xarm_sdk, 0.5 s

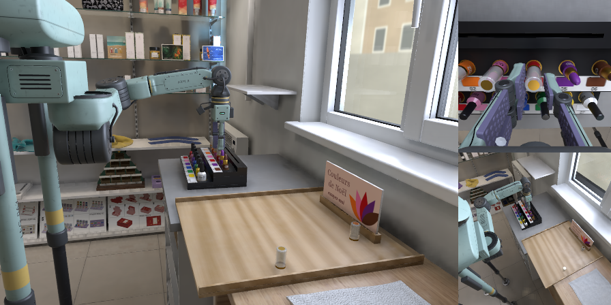R 610 374 118, 0 0 -100, 0 -100 0, 23. Base. Camera 390 -801 402, 21 95 -25, 98 -21 2
arm.set_servo_cartesian([610.4, 374.1, 118.5, 179.9, -0.1, 0.0])
arm.set_gripper_position(163)
base.move(0.0, 0.0, 0.0)

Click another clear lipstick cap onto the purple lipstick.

arm.set_servo_cartesian([610.3, 374.1, 120.5, 179.9, -0.1, 0.0])
arm.set_gripper_position(248)
